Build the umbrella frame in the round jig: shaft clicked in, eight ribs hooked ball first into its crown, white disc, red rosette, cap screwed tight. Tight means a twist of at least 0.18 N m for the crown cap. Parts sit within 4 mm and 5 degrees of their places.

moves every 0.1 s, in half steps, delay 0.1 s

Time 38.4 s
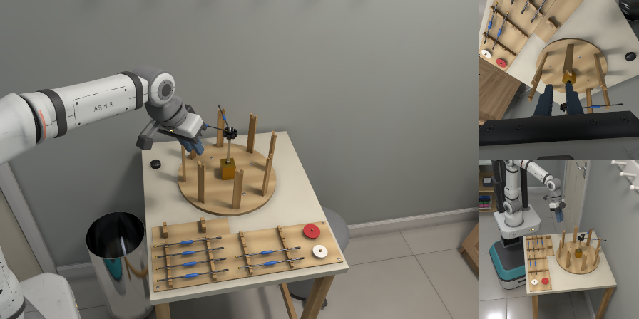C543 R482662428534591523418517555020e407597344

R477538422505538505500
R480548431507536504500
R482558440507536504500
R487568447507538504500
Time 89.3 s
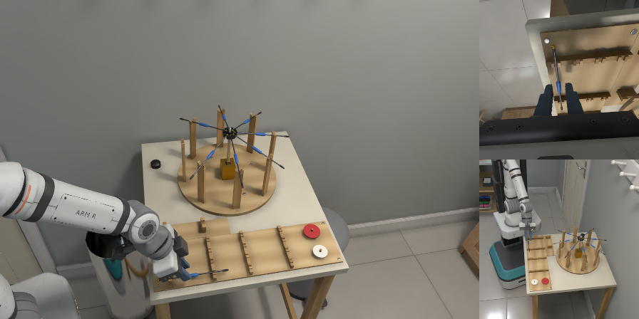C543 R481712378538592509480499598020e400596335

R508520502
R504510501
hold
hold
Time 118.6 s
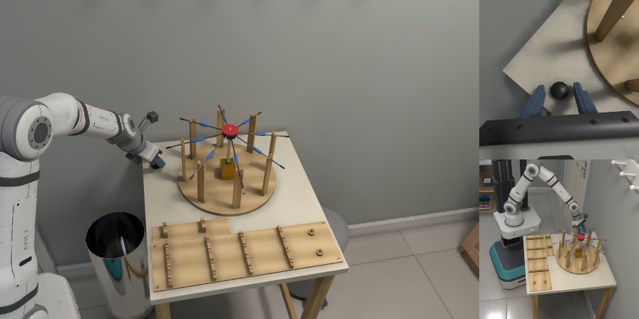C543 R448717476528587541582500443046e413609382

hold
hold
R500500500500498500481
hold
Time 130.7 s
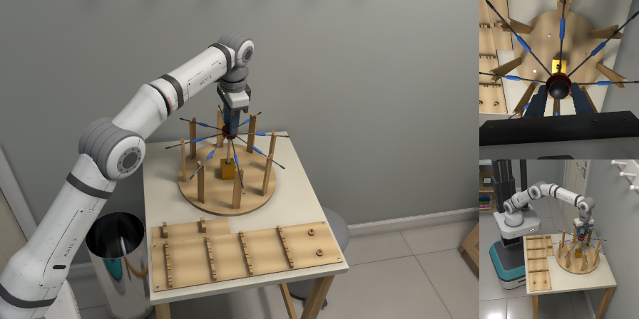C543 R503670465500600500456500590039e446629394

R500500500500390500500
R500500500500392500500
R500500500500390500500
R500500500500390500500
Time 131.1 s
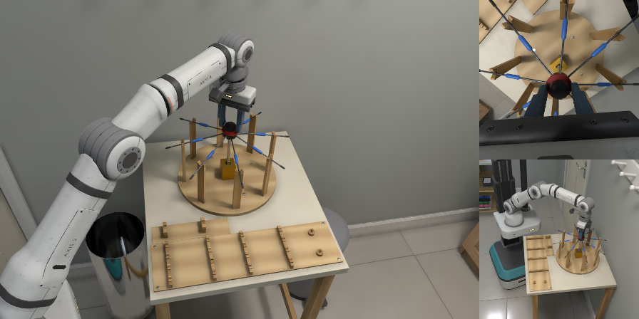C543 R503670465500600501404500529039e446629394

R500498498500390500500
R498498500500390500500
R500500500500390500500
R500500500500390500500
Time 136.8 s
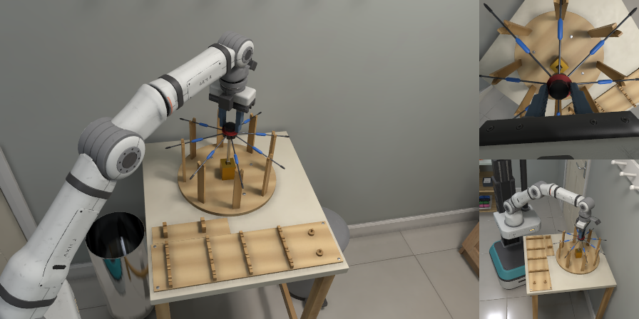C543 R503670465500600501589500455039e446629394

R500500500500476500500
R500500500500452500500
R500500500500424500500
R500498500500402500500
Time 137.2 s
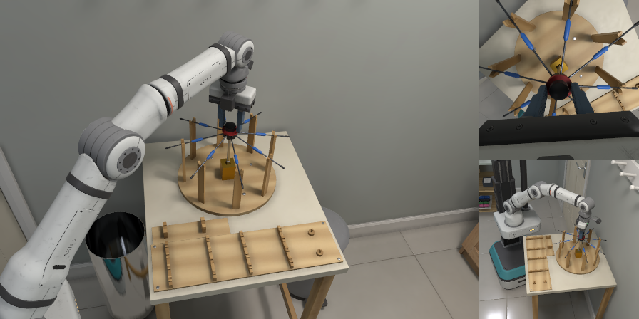C543 R503670465500600501594500466039e446629394

R500498500500392500500
R498500500500390500500
R498500500500390500500
R500498500500390500500
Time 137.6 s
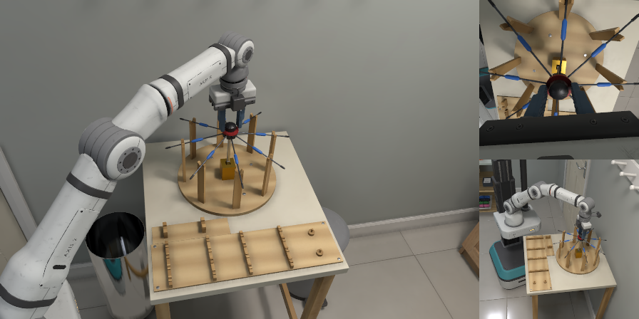C543 R503670465500600501593500537039e446629394

R500500498500390500500
R500500498500390500500
R500498500500390500500
R500500500500390500500
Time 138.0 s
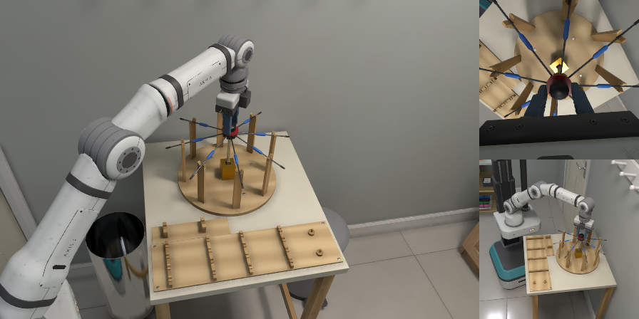C543 R503670465500600501526499597039e446629394

R500500500500390500500
R500498500500390500500
R500500500500390500500
R500500500500390500500
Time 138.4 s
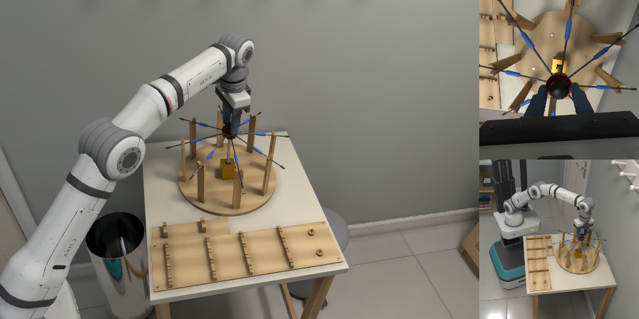C543 R503670465500600501447499585039e446629394

R498498500500392500500
R500500500500392500500
R500500500500390500500
R500498500500390500500
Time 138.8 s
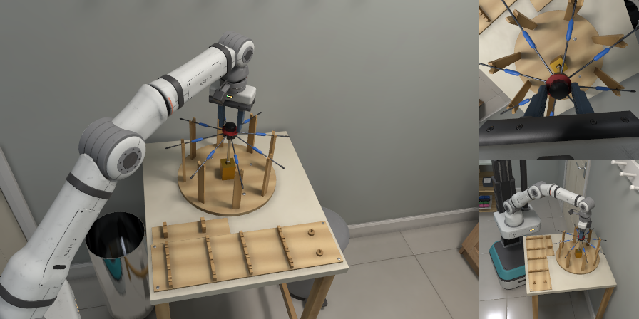C543 R503670465500600500402500519039e446629394

R498498500500390498500
R500500500500390498500
R500498498500390500500
R500500500500390500500
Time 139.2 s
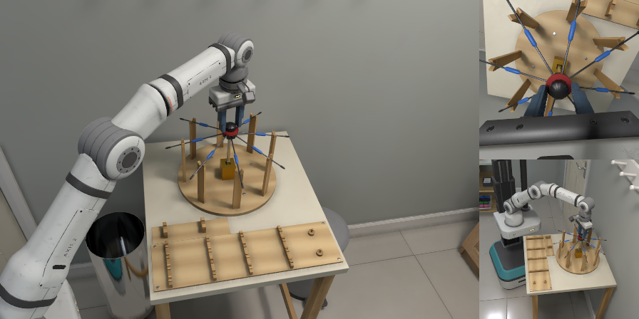C543 R503670465500600501414500449039e446629394

R500500500500390500500
R498500500500390500500
R500500500500390500500
R500498500500394500500
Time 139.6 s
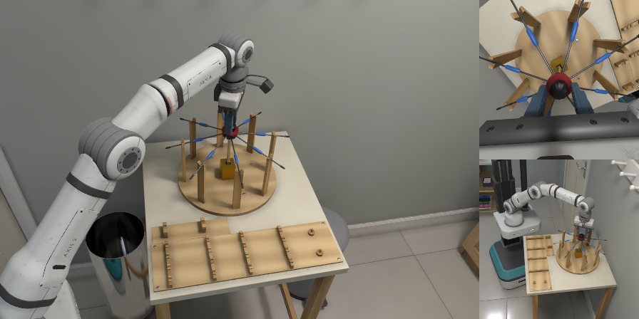C543 R503670465500600500489500401039e446629394

R500498500500414500500
R500500500500438500500
R500500500502466500500
hold
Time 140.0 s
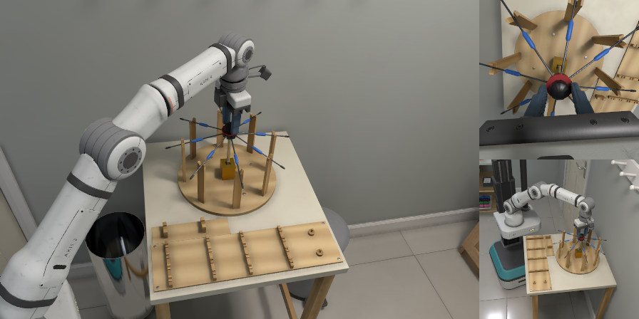C543 R503670465500600500551500414039e446630394

R500500500500498500500
R500500500500500500488
hold
hold
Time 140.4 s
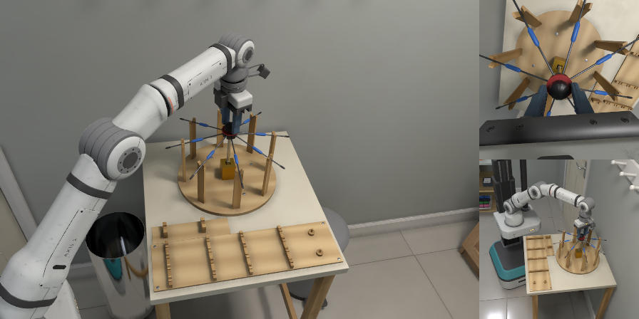C543 R503670465500600501555501417039e446629394

hold
hold
hold
R498498500500504500495
R498498500500522500500
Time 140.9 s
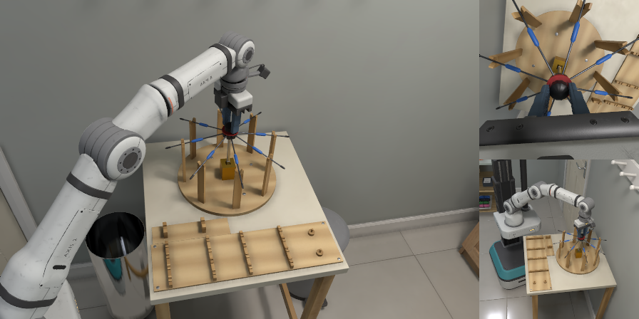C543 R503670465500600501555501417031e446629394

R498498500500546500500
R500500500500576500500
R500500500500598500500
R498500500500608500500
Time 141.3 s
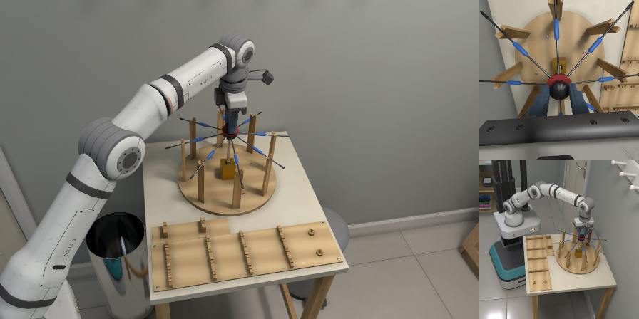C543 R503670465500600501515501401031e446629394

R498500500500610500500
R500500500500610502500
R500500500500610502500
R498500500500610500500
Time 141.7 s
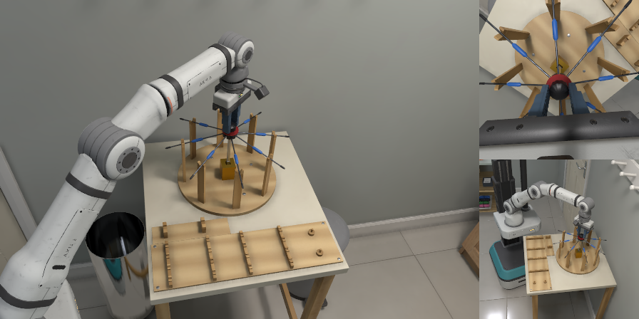C543 R503670465500600501446501416031e446629393

R498500500498610500500
R500500500500610502500
R500500502500610502500
R500500502500610502500
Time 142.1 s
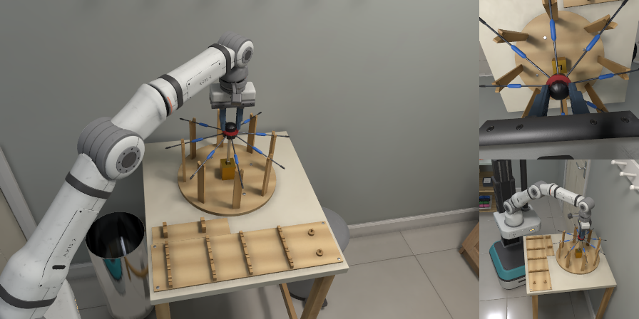C543 R503670465500600501400500492031e446629393

R500500502500610502500
R500500502502610500500
R500500500502610500500
R502500500502610500500
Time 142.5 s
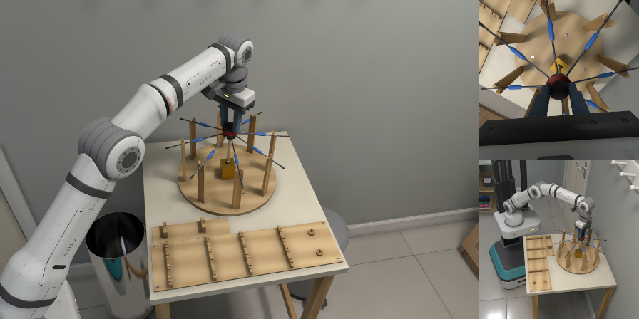C543 R503670465500600500426500568031e446629394

R502500500502610500500
R502500500500610500500
R502500500500610500500
R502500500502610500500
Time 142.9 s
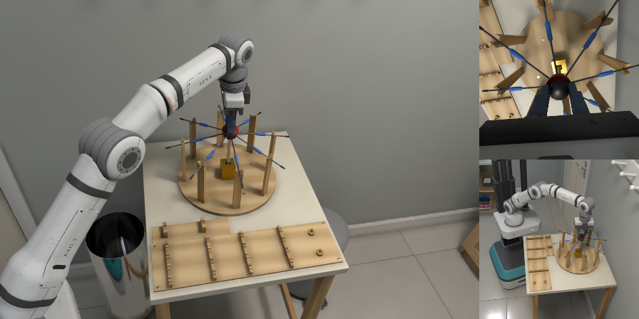C543 R503670465500600500499500600031e446629394

R502500500502610500500
R502500500500610500500
R502500500500610500500
R500500498500610500500
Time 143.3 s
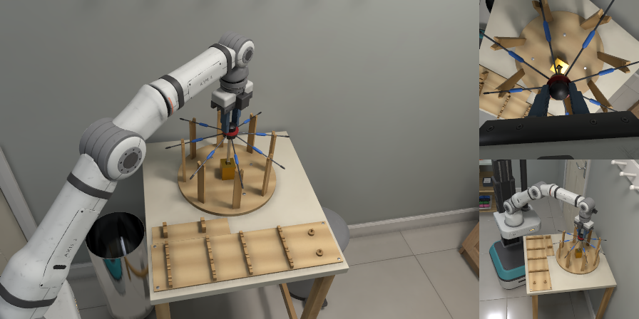C543 R503671465499600500565500576031e447630394

R500500498500610500500
R500500498500610500500
R500500498500608500500
R500500498500588500500
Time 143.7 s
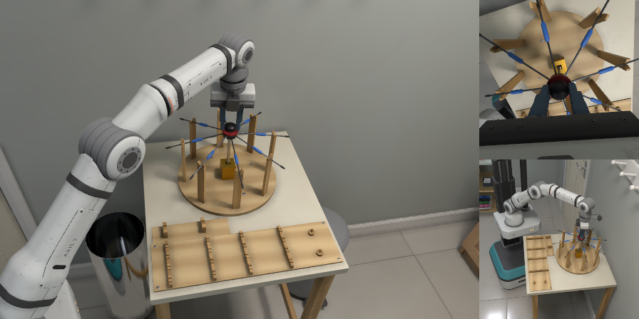C543 R503671465499600501600501504031e446629394

R500500498500562500500
R500500498500534500500
hold
hold
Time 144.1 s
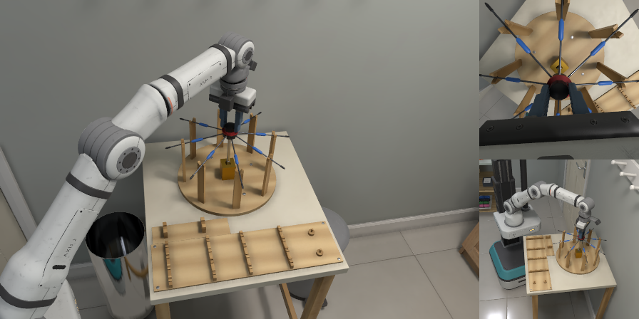C543 R503671465500600501590501456031e446629393

R500500500498500500510
R500500500498500500508
hold
hold
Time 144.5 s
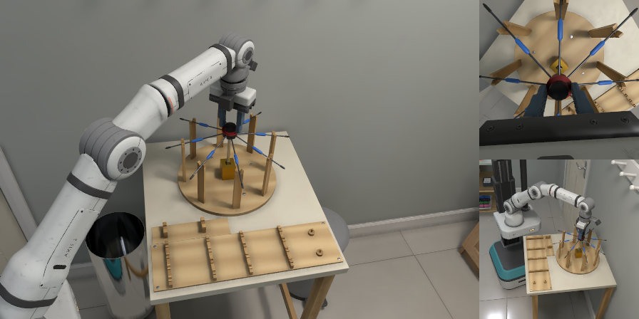C543 R503671465500600500589500455039e446630394

R498498500500496500500
R498500500500476500500
R500500500502452500500
R500500500502424500500
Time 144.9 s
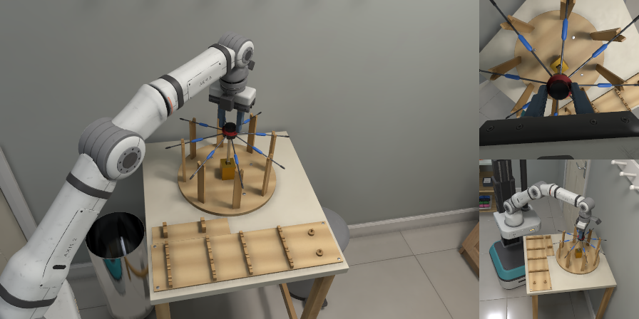C543 R503671465500600500594500467039e446629394

R500498498500402500500
R500498500500392500500
R500500500500390500500
R500500500500390500500
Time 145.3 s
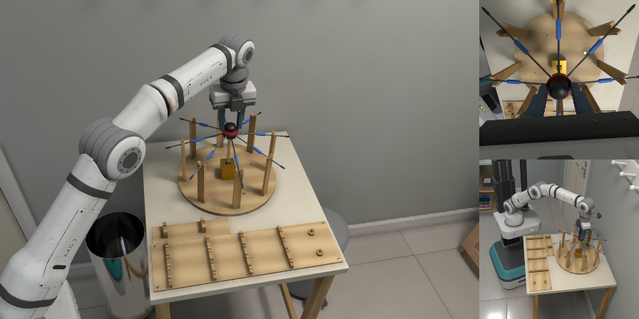C543 R503671465499600501593500537039e446629394

R498500500500390500500
R500500500500390500500
R500498500500390500500
R500498500500390500500
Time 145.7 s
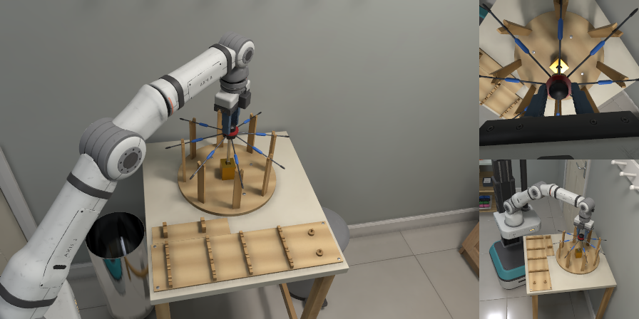C543 R503671465500600500536500593039e446630394

R498500500500390500500
R499500498500390500500
R500498498500390500500
R500500500500392500500
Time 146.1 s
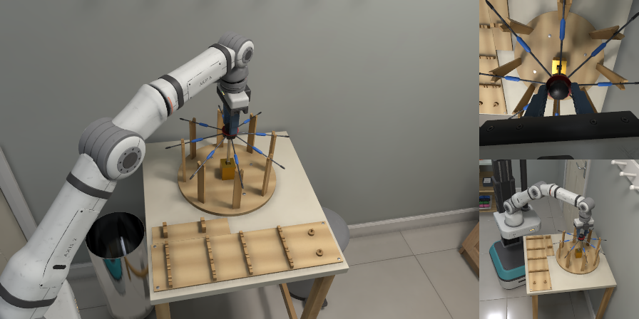C543 R503671465500600500455500590039e446629394

R500500500500392500500
R500498500502390500500
R500498500502390500500
R500500500500390500500
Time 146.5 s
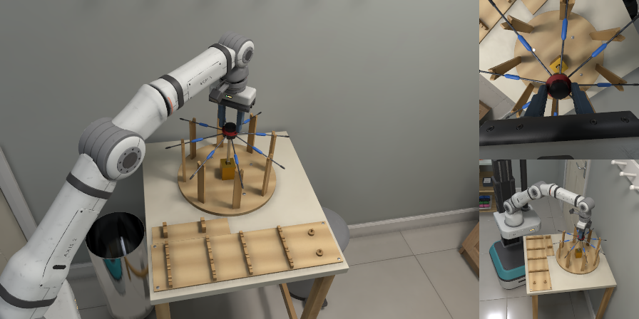C543 R503670465500600501404499529039e446629394

R500500500500390498500
R500500500500390498500
R500498500500390500500
R500500500500390500500
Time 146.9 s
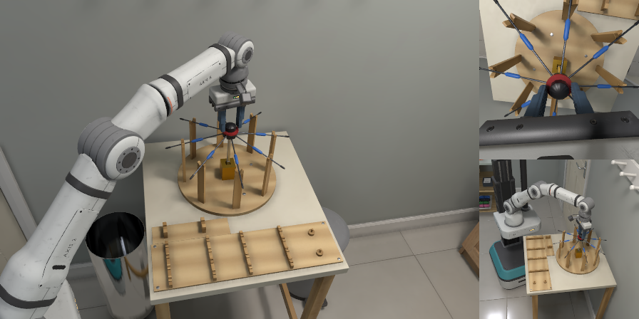C543 R503670465500600501414501449039e446629393

R500502500500390500500
R498498500500390500500
R500500500500390500500
R500500500500390498500
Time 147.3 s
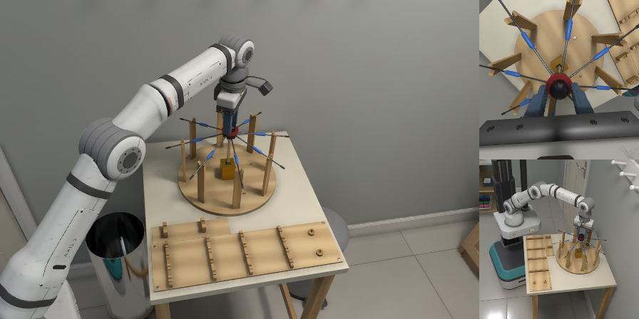C543 R503671465500600500479500402039e446629394

R500498500500394498500
R498498500500412500500
R500500500500438500500
R500500498500466500500
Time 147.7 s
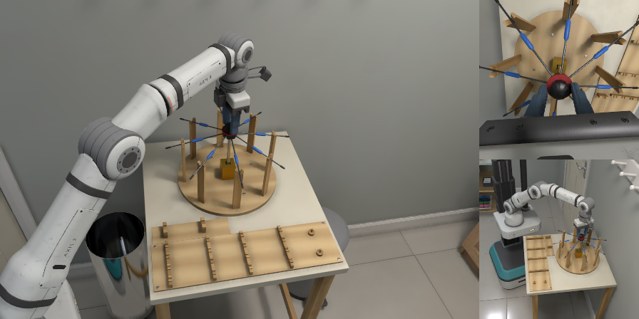C543 R503671465500600500547500412039e446629394

hold
R500500500
R500500500500502500488
hold
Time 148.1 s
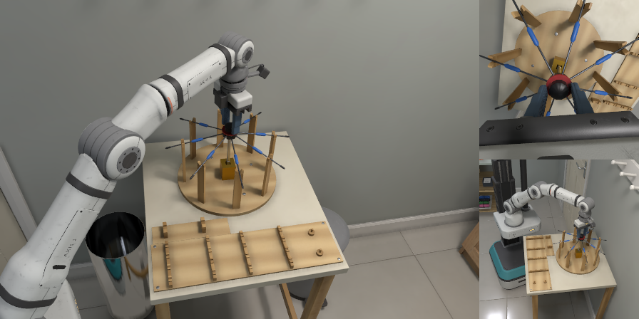C543 R503670465500600500556500417039e446629394

hold
hold
hold
hold
R500498500500504500494
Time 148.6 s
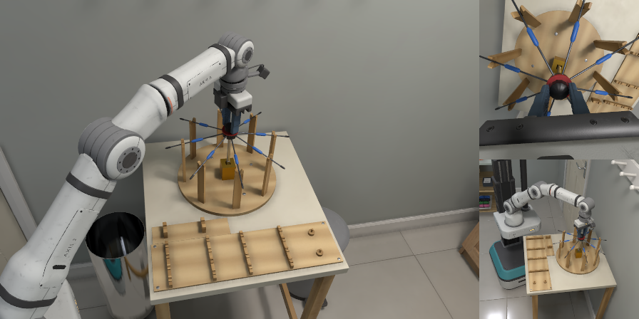C543 R503671465500600500555500417031e446629394

R500498500500522500500
R500498500500546500500
R500498500500576500500
R500498500500598500500
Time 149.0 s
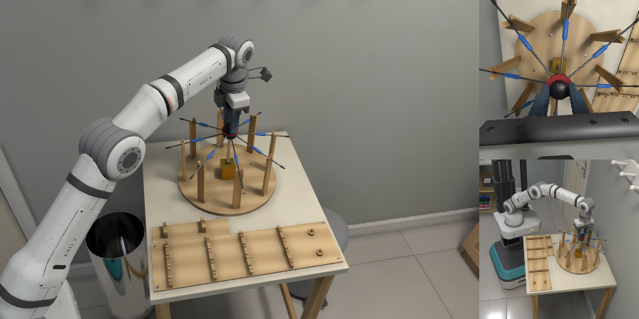C543 R503671465500600500533500406031e446629394

R500498500500608500500
R500498500500610500500
R500498500500610500500
R500500500500610500500
